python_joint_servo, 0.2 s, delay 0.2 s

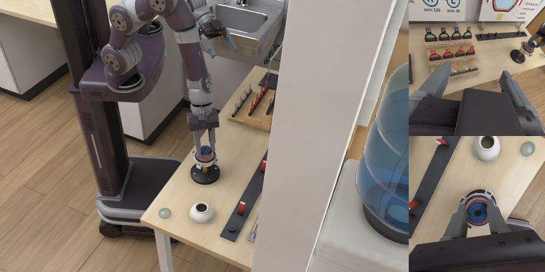R joints 21 19 26 121 -91 17 -41, 356 -374 132, 11 -35 -93, -95 -32 0, 37. L joints 3 -2 38 132 -60 -51 19, 383 52 243, 53 -65 -54, -73 -68 11, 94. Torso joints 694. Base. Camera 455 -1317 1062, -8 73 -68, 99 10 -1
right.servo_j([0.375, 0.335, 0.454, 2.107, -1.586, 0.289, -0.722])
right.gripper.move(0.037)
left.servo_j([0.047, -0.033, 0.669, 2.311, -1.055, -0.896, 0.328])
left.gripper.move(0.094)
torso.move(0.694)
base.move(0.000, 0.000, 0.000)

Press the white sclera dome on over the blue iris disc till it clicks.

right.servo_j([0.375, 0.341, 0.428, 2.123, -1.562, 0.290, -0.748])
right.gripper.move(0.048)
